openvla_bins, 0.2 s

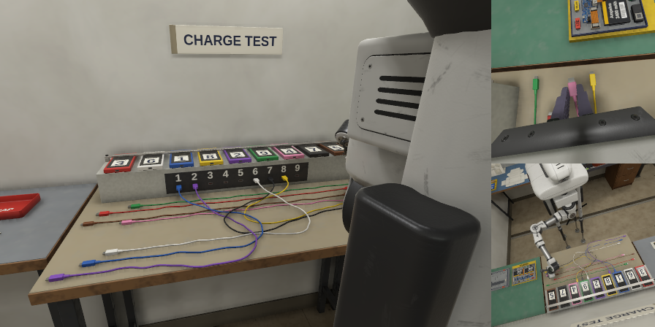R 428 67 920, 54 70 47, 37 30 -88, 15. Base. Camera 410, 0 -94 -33

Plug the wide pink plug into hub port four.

113 123 134 128 89 114 0 128 128 128
